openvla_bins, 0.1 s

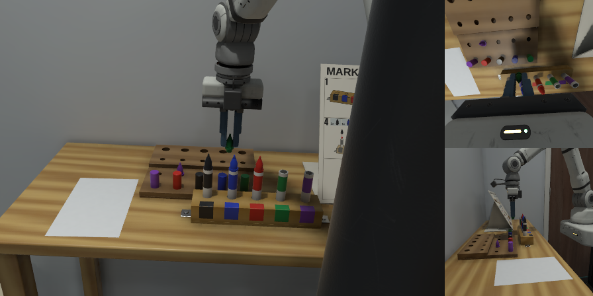R 15 -17 793, -4 90 42, 100 5 0, 13. Base. Camera 463, 4 -90 -43

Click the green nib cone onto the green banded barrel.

144 126 118 128 128 128 0 128 128 128
